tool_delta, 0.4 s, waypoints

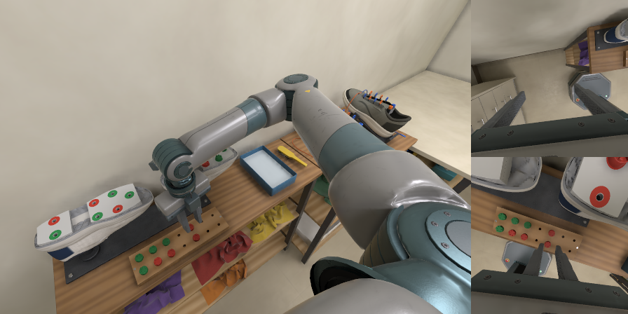R -124 561 308, 0 100 0, 70 0 71, 31. L -649 353 -65, 0 100 0, 83 0 55, 128. Base. Head -33 44. Camera 648, 0 69 72, 100 0 0

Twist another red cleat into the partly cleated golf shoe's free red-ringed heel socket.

R490495562500500491500 L500500500500500500500 B500500500
